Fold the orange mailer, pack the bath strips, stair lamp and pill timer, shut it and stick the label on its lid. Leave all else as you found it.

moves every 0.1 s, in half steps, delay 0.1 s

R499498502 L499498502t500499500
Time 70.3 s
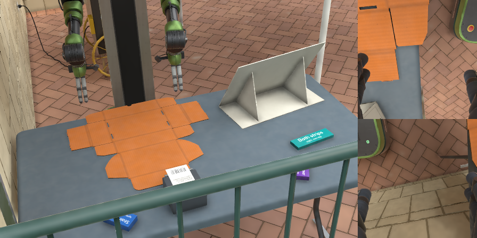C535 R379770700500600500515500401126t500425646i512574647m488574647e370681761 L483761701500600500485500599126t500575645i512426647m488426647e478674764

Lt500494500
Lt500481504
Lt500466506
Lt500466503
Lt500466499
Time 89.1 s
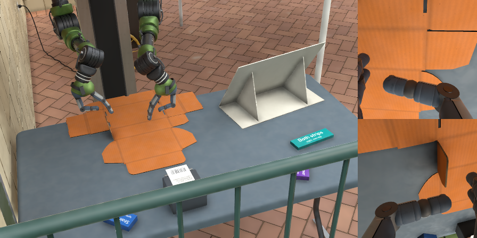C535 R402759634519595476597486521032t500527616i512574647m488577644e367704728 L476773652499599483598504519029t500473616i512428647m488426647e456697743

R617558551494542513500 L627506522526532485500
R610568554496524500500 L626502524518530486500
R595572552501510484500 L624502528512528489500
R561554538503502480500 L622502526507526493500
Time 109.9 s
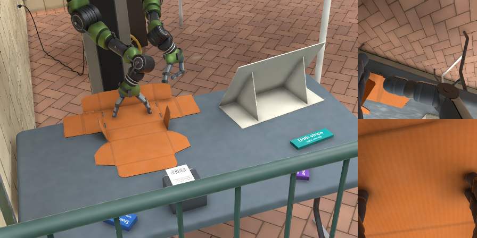C535 R435782672501600499598499518126t500422644i512574647m488574646e389696727 L484777727513592463588507548030t500473616i512426647m488426647e453705823

Rt500506503 L494492499496518488500
R497508508m500499501 L497498501498506496500
Rt500506502
Rt500506502 L499500502
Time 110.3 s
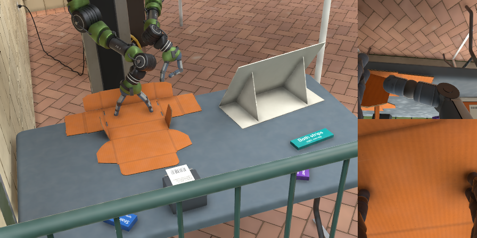C535 R436782674500600499598500518126t500424645i512575646m488575647e389696728 L483775726517588456595497531030t500473616i512426647m488426647e456703828

hold
Rm500498500
Rm500497501
R497504505t500506503i500496502m500497501 L498498499
R497488505 L503498492500502500500
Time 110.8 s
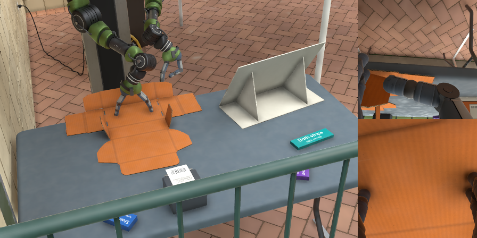C535 R436782674500600499598500518126t500424645i512575646m488575646e390696728 L483775726517588456595497531030t500473616i512426647m488426647e456703828

R494472501 L505498484500504500500
R483472478500504500500m500497501 L505500480500506500500
R468480452500506500500t500499499i500500499m500501500 L505498480
R457492433500510500500t500496498i500502499 L502498485500504500500
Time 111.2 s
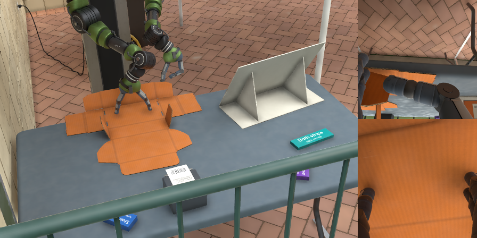C535 R435778673500600500598500518126t500430648i512572648m488572647e388697729 L484775723516588456596497529030t500473616i512426647m488426647e455704827

R455500428500510500500
R467522447t500497499
R482540472 L501500498
R493536493 L512506481502500501500
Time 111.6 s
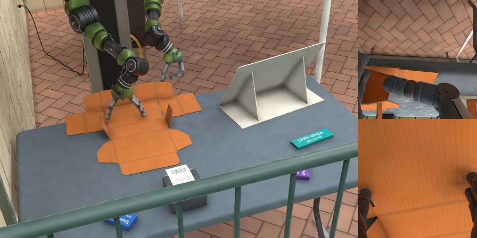C535 R428780662500600500599500513126t500425646i512574647m488574647e388695722 L484775721516588456596497528030t500473616i512426647m488426647e455704825

R497520501 L521512462508500503500
Rm500499500 L528516444514500504500
Rt500501500 L525514433520500505500
R496516502i500499500m500499500 L516506428525500506500
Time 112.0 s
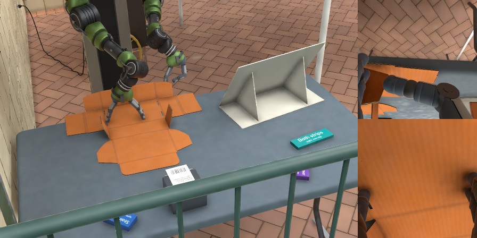C535 R428782661500600500599500513126t500424645i512575647m488575646e390693720 L487777716514591460596497527030t500473616i512426647m488426647e453707818

L507496424525500506500
L493492428524500510500
Rt500502501 L479492431520502513500
Rm500498501 L466494437521502515500
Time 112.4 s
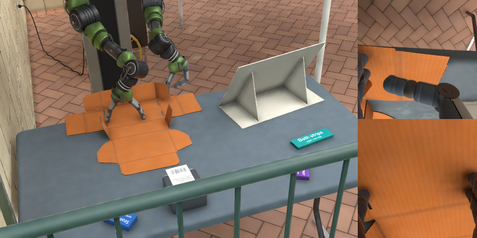C535 R428782661500600500599500513126t500424645i512575646m488575646e389693720 L488777704510596473596498527030t500473616i512426647m488426647e455710800

Rt500503501 L456496442520502517500
L447500453518502520500
Ri500498501 L439506465517502522500m500498499
Rt500503502 L433510482514502523500i500499499
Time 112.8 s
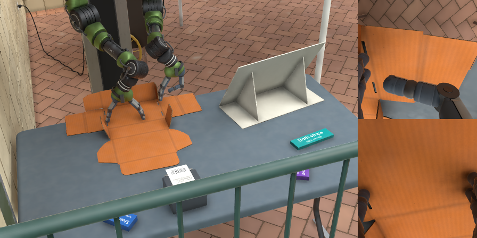C535 R428782661500600500599500513126t500424645i512575646m488575646e389693720 L481777695499599484597505525029t500473616i512428648m488426647e456710786

Rt500504502 L433514498511502521500i500496498m500499500
L434514516i500492496m500501500
Rm500497501 L445510525i500490496
L487500513498500499500i500490496
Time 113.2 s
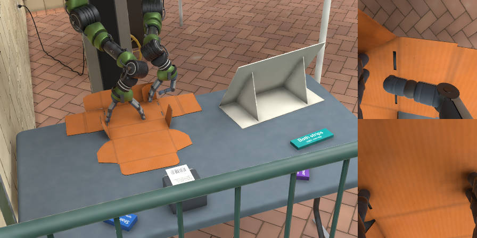C535 R428782661500600500599500513126t500424645i512575646m488575646e389693720 L470779695489599489596513525031t500473616i512425646m488426646e456710781

Rt500504502m500497502 L535490493497500493500i500494498
Ri500497502 L569484487492498486500i500501501
L585484492490498482500i500510504
Rt500505502m500496502 L587482507490498482500i500514505
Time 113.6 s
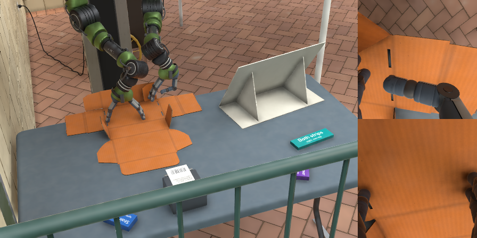C535 R428782661500600500599500513126t500424645i512575647m488575647e389693720 L475778694494599487596509525033t500473616i512419644m488426646e456710782

Ri500497501m500496501 L584480519490494489500i500512504
L561488538490472505500i500502501
L534502552486446522500i500497499
L513514560485426535500i500495498
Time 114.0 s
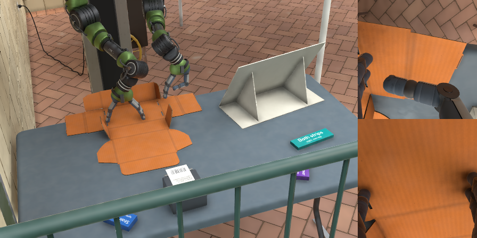C535 R428782661500600500599500513126t500424645i512574647m488574646e389693720 L488775698498598480594509533028t500473616i512430648m488426646e457710787

L503518563485416540500
Ri500496501 L498522567485414543500
Rm500496502 L493526576486414545500
Rt500506502 L493534587486416545500
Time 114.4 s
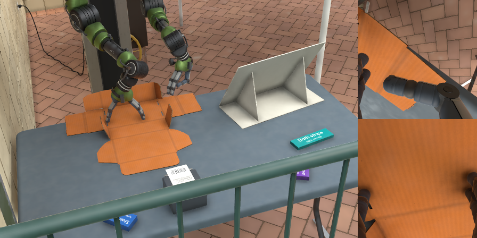C535 R428782661500600500599500513126t500424645i512574646m488575646e389693720 L488778709488594468564533570030t500473616i512426647m488426646e455711794

L494542597483416546500
L499552600482416545500
Ri500496502m500495502 L503556594481420542500
Rt500506503 L503542563485444531500
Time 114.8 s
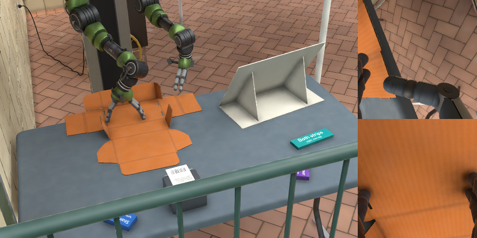C535 R428782661500600500599500513126t500424645i512574646m488575646e389693720 L488786725483585451512551585030t500473616i512426646m488426646e448709804

L502524532492470516500
hold
hold
hold
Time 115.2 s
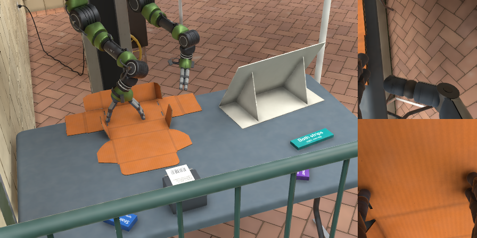C535 R428782661500600500599500513126t500424645i512574646m488574647e389693720 L488790730484581443491556582030t500473616i512426646m488426646e442708806

Rm500495502
hold
Rt500507503 L500500500
Rm500494502
L501502498
Rt500507502
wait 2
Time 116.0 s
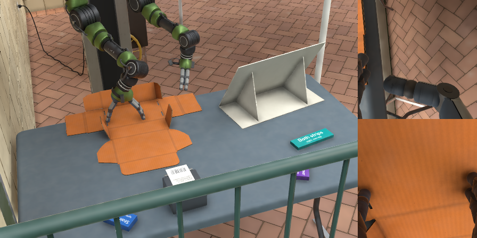C535 R428782661500600500599500513126t500425645i512574646m488574646e389693720 L489790730485581444491556583030t500473616i512426646m488426646e442708806

L500518496
Ri500495502 L502538489
Rt500507503 L503552483
L505556480
